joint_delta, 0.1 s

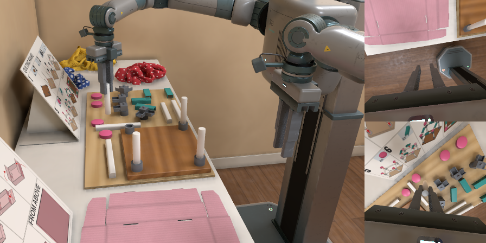R joints 98 29 -102 84 -82 82 -80, 687 -169 135, 0 0 -100, -72 -69 0, 20. L joints 86 95 -66 141 106 -102 46, 313 449 221, 0 0 -100, -2 -100 0, 31. Torso joints 693. Base. Camera 714 1100 640, -21 -87 -45, -97 22 4

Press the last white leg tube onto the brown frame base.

R526453505548521506591480 L501499501499502498501500 T499 B500500500
